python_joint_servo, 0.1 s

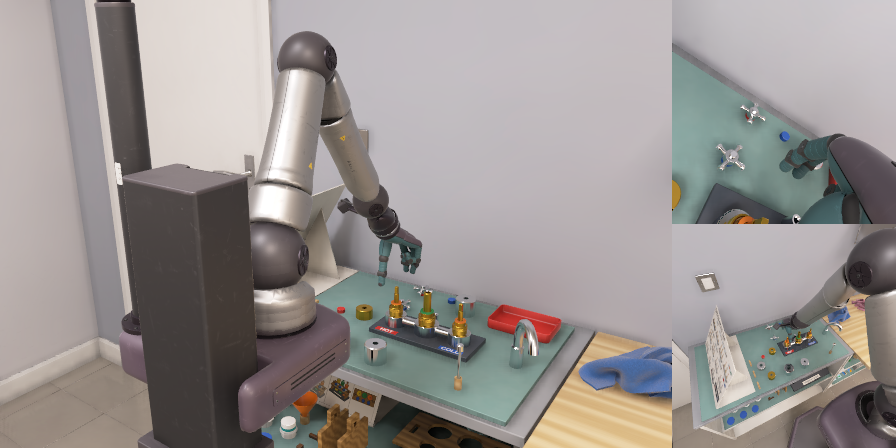R joints -20 36 -13 112 55 -4 -36, 563 65 154, 0 0 -100, 99 -13 0, 89, tips 15 -6 124, 23 97 125, 6 99 125, -10 40 65, -21 39 59. Torso joints 737. Base. Camera -608 -609 724, 77 56 -32, 58 -81 -1
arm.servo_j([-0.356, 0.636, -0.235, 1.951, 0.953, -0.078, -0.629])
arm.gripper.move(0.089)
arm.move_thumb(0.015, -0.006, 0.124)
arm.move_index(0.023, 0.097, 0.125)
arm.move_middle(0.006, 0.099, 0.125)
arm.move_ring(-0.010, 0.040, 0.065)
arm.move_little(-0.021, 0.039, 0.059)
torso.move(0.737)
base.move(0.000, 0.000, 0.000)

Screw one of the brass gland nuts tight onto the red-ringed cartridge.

arm.servo_j([-0.044, 0.664, 0.122, 1.934, 0.677, -0.125, -0.696])
arm.gripper.move(0.067)
arm.move_thumb(0.015, 0.006, 0.124)
arm.move_index(0.023, 0.085, 0.125)
arm.move_middle(0.006, 0.087, 0.125)
arm.move_ring(-0.010, 0.040, 0.066)
